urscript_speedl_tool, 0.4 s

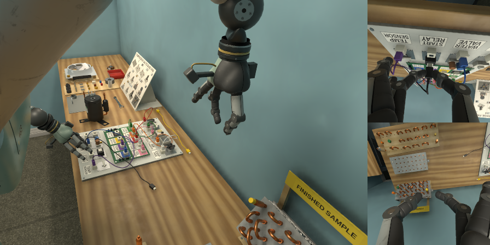R 101 284 466, 0 100 0, -38 0 93, 27, tips 0 -23 145, 23 103 129, 0 21 147, -23 103 129. L -431 713 916, 60 76 25, -42 3 91, 8, tips 0 15 144, 23 -79 145, 0 -11 145, -23 -77 145. Base. Camera 807, 3 53 85, 100 -5 0

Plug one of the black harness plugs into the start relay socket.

speedl(in_tool([-0.001, 0.000, 0.000, 0.00, 0.00, 0.00]), a=5) # right
rq_move(201) # right
set_thumb([0.000, 0.000, 0.000]) # right
set_index([0.000, 0.000, 0.000]) # right
set_middle([0.000, 0.000, 0.000]) # right
set_ring([0.000, 0.000, 0.000]) # right
speedl(in_tool([0.014, 0.004, 0.012, 0.00, 0.00, 0.00]), a=5) # left
rq_move(255) # left
set_thumb([0.000, 0.043, 0.040]) # left
set_index([0.000, 0.010, 0.005]) # left
set_middle([0.000, -0.048, 0.069]) # left
set_ring([0.000, 0.007, 0.003]) # left
set_base([0.000, 0.000, 0.000])
